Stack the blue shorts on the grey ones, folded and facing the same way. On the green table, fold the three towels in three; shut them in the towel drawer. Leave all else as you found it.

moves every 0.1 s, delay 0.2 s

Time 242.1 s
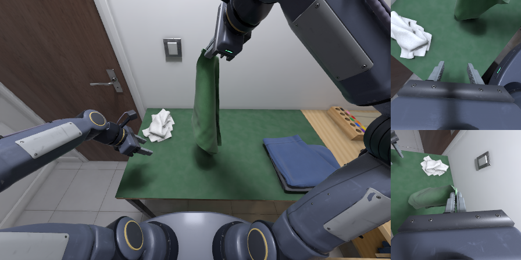C549 R507541356465571562513439578004e580540279 L451622332541587528556500417056e423535246 E500549

hold
hold
hold
hold
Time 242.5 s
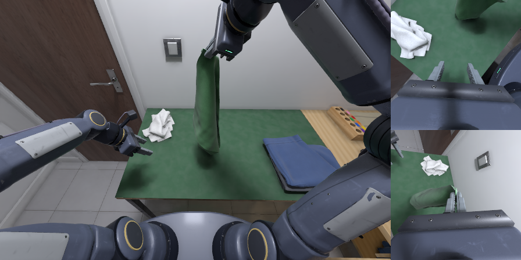C549 R507541356465571562513439578004e580540279 L451622332541587528556500417056e423535246 E500549

hold
hold
hold
hold
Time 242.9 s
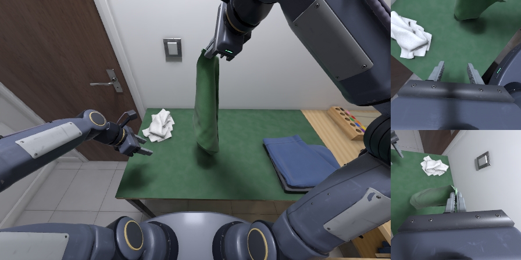C549 R507541356465571562513439578004e580540279 L451622332541587528556500417056e423535246 E500549

hold
hold
hold
hold
